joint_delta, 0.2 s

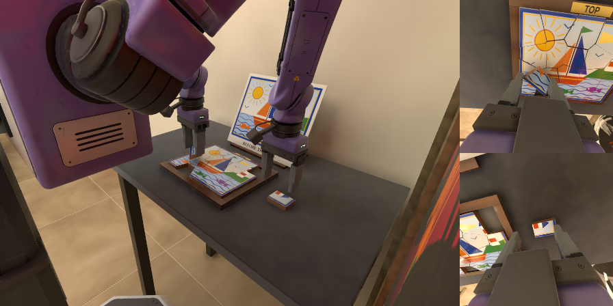R joints 146 27 5 127 -48 -35 56, 393 -272 855, 0 0 -100, -9 -100 0, 71. L joints 127 4 48 117 -51 -51 93, 355 7 863, 0 1 -100, -13 -99 -1, 53. Torso joints 731. Base. Camera -75 -531 1179, 66 60 -44, 68 -73 2

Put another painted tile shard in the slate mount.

R502516472501474509486500 L564420498536547585744492 B500500500
